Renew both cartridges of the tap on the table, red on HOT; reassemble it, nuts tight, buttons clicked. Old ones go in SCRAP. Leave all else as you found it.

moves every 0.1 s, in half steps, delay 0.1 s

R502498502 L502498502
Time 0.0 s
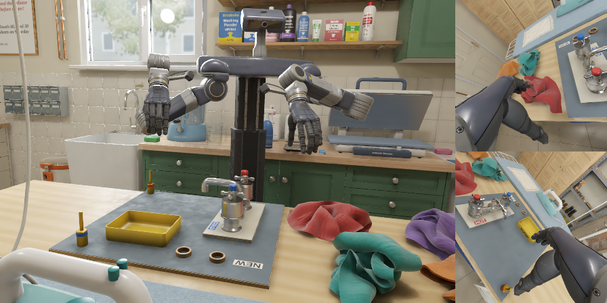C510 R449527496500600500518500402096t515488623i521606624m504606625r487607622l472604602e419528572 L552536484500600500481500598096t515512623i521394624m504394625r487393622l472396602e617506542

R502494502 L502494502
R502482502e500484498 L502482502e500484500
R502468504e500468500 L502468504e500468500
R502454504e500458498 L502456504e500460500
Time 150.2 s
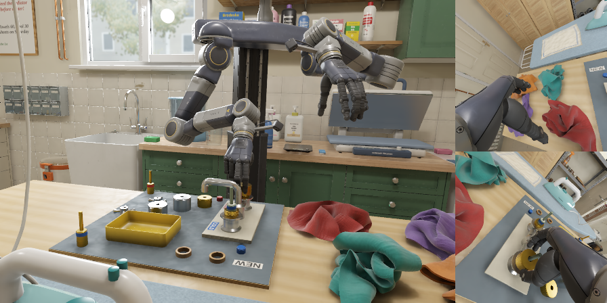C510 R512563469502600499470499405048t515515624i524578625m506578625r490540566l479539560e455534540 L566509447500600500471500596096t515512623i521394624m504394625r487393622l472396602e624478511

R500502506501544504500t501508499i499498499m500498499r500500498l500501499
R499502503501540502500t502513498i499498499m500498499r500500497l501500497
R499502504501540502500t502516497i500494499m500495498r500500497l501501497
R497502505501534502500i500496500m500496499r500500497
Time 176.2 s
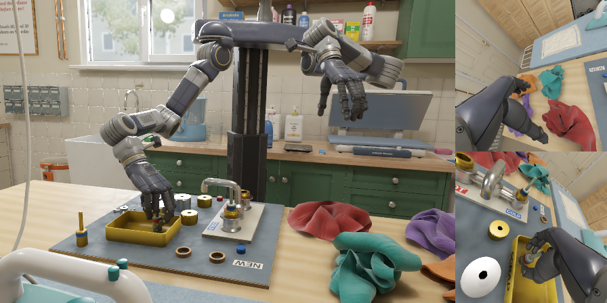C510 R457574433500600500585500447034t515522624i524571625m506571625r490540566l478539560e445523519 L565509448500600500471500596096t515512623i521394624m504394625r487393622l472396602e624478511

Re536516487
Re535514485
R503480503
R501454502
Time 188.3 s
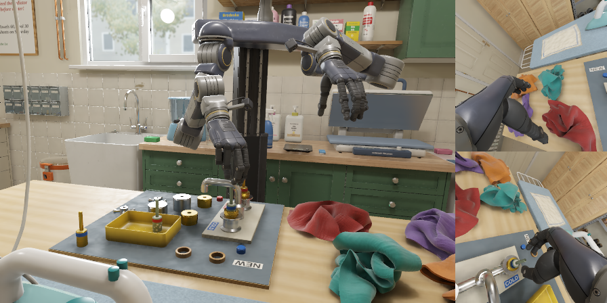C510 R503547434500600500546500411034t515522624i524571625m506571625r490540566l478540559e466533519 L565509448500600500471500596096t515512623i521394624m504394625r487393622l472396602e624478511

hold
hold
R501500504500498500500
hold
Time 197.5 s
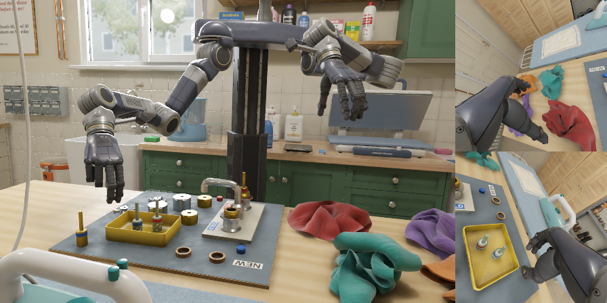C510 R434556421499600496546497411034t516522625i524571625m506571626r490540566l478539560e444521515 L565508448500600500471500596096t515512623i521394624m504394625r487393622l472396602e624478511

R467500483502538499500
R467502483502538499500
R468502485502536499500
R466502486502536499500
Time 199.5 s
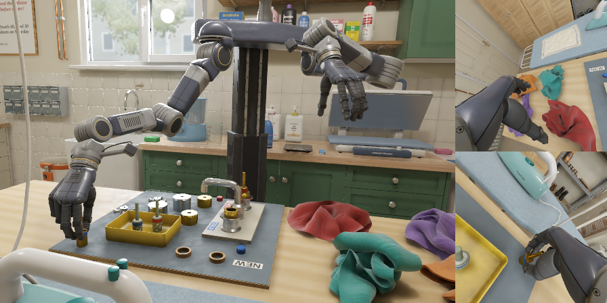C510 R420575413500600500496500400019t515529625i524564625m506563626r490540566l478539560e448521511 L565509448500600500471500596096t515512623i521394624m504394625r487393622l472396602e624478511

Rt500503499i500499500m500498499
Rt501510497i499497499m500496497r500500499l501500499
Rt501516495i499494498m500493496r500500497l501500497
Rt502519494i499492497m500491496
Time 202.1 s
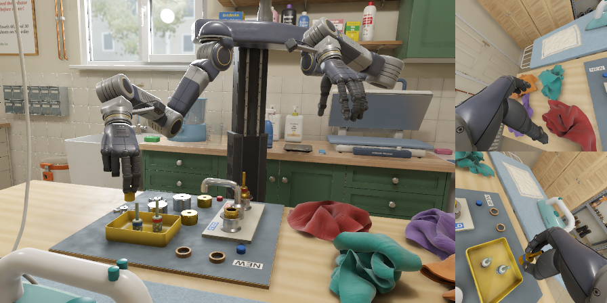C510 R448550420499600500544500410015t515532624i523562625m506561625r490542556l478542551e448523514 L565509447500600500471500596096t515512623i521394624m504394625r487393622l472396602e624478511

R601492529502464499500e510506497
R601496527500464500500
R601498527500464500500
R601504529502464499500
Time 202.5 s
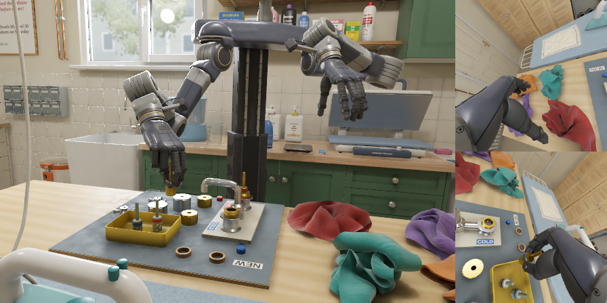C510 R470548426499600500567500426015t515532624i523562625m506561625r490542556l478542551e451525514 L565509448500600500471500596096t515512623i521394624m504394625r487393622l472396602e624478511

R599508527499462498500
R596512526499464498500
R595518527500466500500
R574522521500472500500
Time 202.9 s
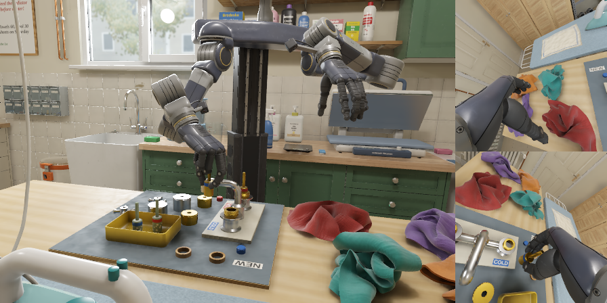C510 R491550431500600500585500447015t515532624i523562625m506561625r490542556l478542551e456527513 L565509447500600500471500596096t515512623i521394624m504394625r487393622l472396602e624478511

R547522515500480500500t500517494i499491497r500501500
R522514510500488500500e500496494
R508504506
hold
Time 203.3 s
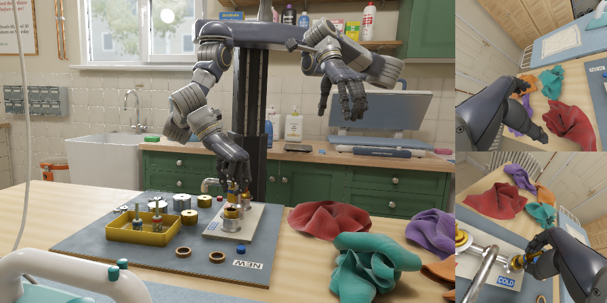C510 R503555434499600500593501462015t515531624i524562625m506561625r490543556l478542551e459527511 L566509447500600500471500596096t515512623i521394624m504394625r487393622l472396602e624478511

hold
R499512503
R498526501t502524491i498488496m500488495
R501530502t502525491
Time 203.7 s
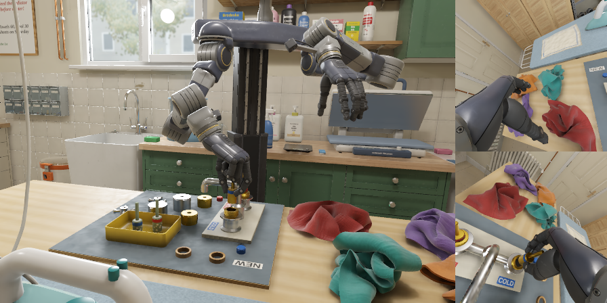C510 R503556434500600500593500462015t515531624i524562625m506561625r490543556l478542551e458527512 L565509448500600500471500596096t515512623i521394624m504394625r487393622l472396602e624478511

R501526502500502500500m499487495
R501518502500516500500
R501512504500532500500
R501510504500538500500
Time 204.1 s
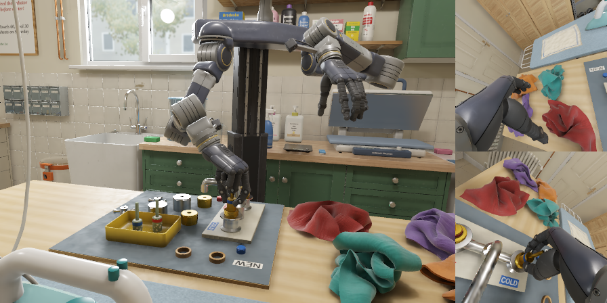C510 R503562434500600500591500458014t514532624i524562625m506561626r490543556l478542551e460529514 L565509448500600500471500596096t515512623i521394624m504394625r487393622l472396602e624478511

R501510504500540500500
R501510502500540500500
R501510502500538500500
R501510504500538500500
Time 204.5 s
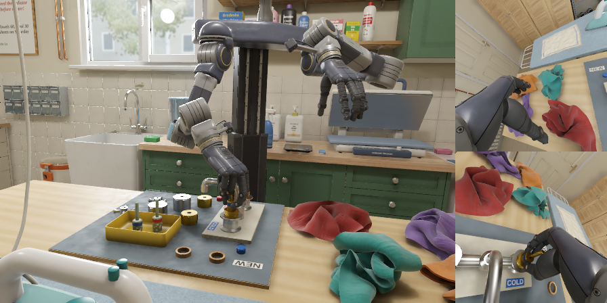C510 R503563434500600500575500434014t513532624i524561625m505561626r490543556l478542551e464533521 L565509448500600500471500596096t515512623i521394624m504394625r487393622l472396602e624478511

R501510504500540500500t504525490m500488494
R501512502500540500500
R501510502500538500500
R501508502500524500500
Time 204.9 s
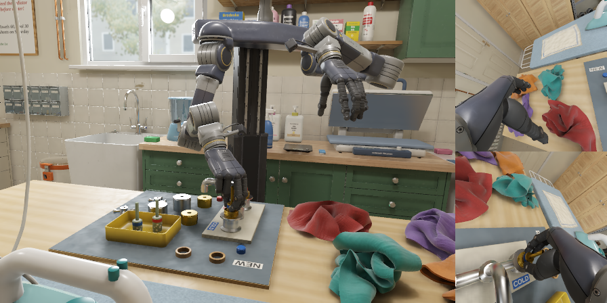C510 R503565434500600500553499415014t513532624i524561625m505560625r490543556l478542551e468536526 L565509448500600500471500596096t515512623i521394624m504394625r487393622l472396602e624478511

R501508502
hold
Rt506525491i498488496
Rt505519494i498491497m500491496
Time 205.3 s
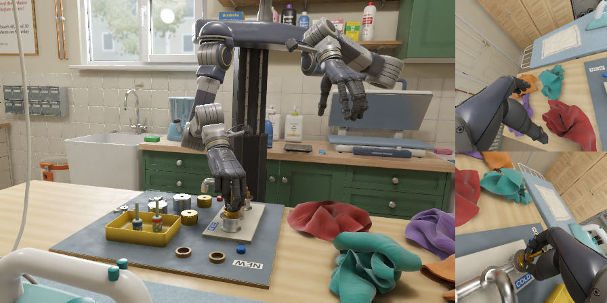C510 R503565434500600499544499410014t512532624i524561625m506561625r490543556l478542551e470537528 L566508448500600500471500596096t515512623i521394624m504394625r487393622l472396602e624478511

R499510504t501507498i499497499m500497499
Rt499499500i500501500m500501500
Rt500498500i500502500m500502500
R499504503t500500499i500501500m500501500
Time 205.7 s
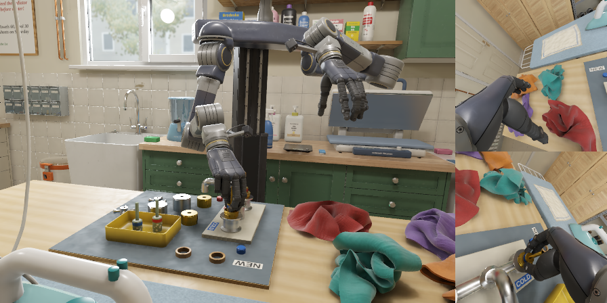C510 R503565434500600499544498410016t513530624i524561625m505561625r490543556l478542551e470537528 L566508448500600500471500596096t515512623i521394624m504394625r487393622l472396602e624478511

R499482503504500501500t500500499i500503501m500503501
R499454503t500495500i500509501m500509501r500499501l500499501e481490474
R501430502t502484500i500518500m500517500r500500503e478486469
R499424509t502482501i500517500m501518500r500500504l501498505e481484468
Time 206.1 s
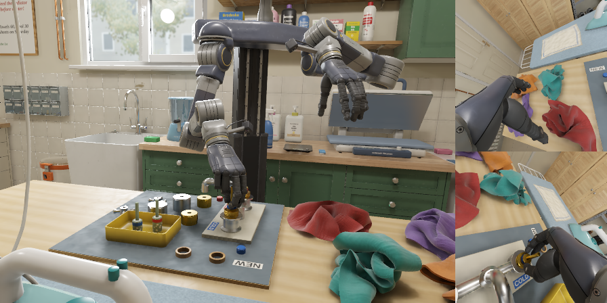C510 R503561434500600500544500410022t512528624i524565625m505565625r490543556l478541551e469536526 L566509447500600500471500596096t515512623i521394624m504394625r487393622l472396602e624478511

R490434528500496500500t502488501m501511500r500499503l501499504
R478452551500492500500t501495500r500497504
R469466573500490500500r500498504l500500502
R463474589500488500500r500499505
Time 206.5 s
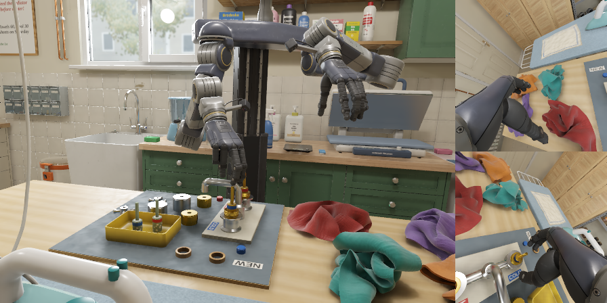C510 R500547439500600500546500411055t515511625i524582625m506582625r490541561l478540555e466535524 L566509448500600500471500596096t515512623i521394624m504394625r487393622l472396602e624478511

R461484596500486500500r500500502l500500502
R461496596502486499500r500500502
R461512594503488501500l501500502
R461530590501488502500
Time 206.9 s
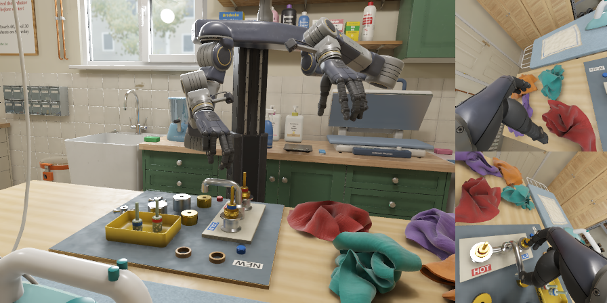C510 R493543456500600499553499415056t515511624i524582625m506582625r490540565l478539557e474540539 L565508448500600500471500596096t515512623i521394624m504394625r487393622l472396602e624478511

R467552580500486500500
R473572567502486499500l500500501
R482586548503486501500
R488588529503488501500
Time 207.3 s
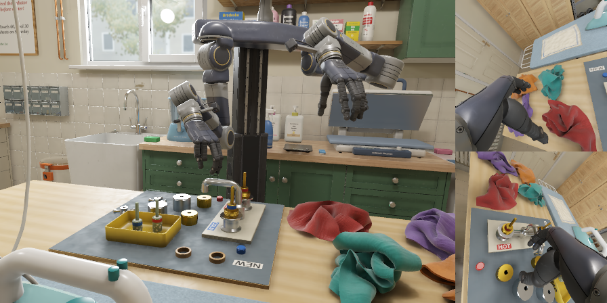C510 R485554476501600499562499422056t515511624i524582625m506582626r490540566l479539559e495540554 L566508448500600500471500596096t515512623i521394624m504394625r487393622l472396602e624478511

R494570514501492502500
R498548507500494500500e520494504
R499524504e510498497
hold
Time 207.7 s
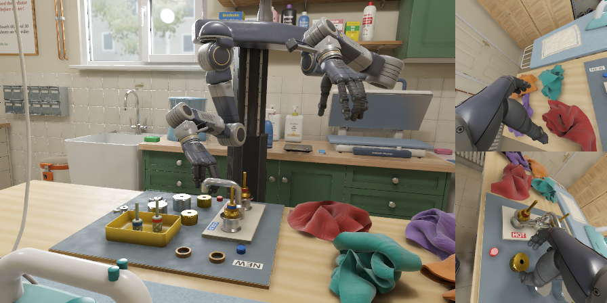C510 R483569480501600500568500426056t515511624i524582625m506582626r490540566l478539560e503538557 L566509448500600500471500596096t515512623i521394624m504394625r487393622l472396602e624478511

hold
hold
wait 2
R498500501
hold
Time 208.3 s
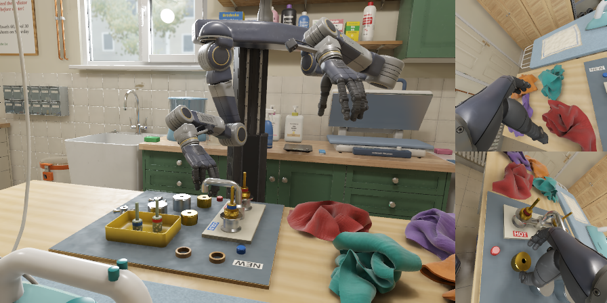C510 R483570480501600500568500426056t515511624i524582625m506582626r490540566l478539560e504538557 L566509448500600500471500596096t515512623i521394624m504394625r487393622l472396602e624478511

hold
hold
R499518504
R497534505t500505500i500496500m500496500
R499534504i500495500m500495500
